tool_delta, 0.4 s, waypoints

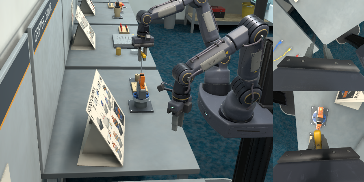R 60 650 1748, 0 100 0, -95 0 -33, 17. L 197 716 1182, 0 100 1, 59 -1 81, 32. Base. Camera 921, 2 43 90, 100 -5 0

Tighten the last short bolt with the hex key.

R499500503500500417483 L500500500 B500500500
